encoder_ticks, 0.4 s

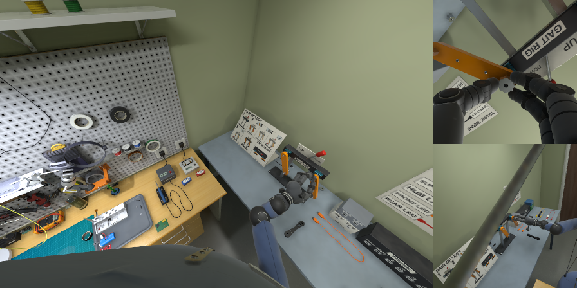R joints -10 5 -25 119 68 -10 -61, 648 -327 275, 76 -65 -5, 49 51 71, 15, tips 0 -20 177, 15 17 176, -15 17 177. Torso joints 903. Base. Camera 128 20 959, 65 22 -73, 32 -95 0
1929,2106,1765,3400,2817,1935,1357,15,0,-20,177,15,17,176,-15,17,177,903,0,0,2048

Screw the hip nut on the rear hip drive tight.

1915,2068,1799,3404,2774,1946,1868,0,0,-8,172,15,13,175,-15,13,176,903,0,0,2048
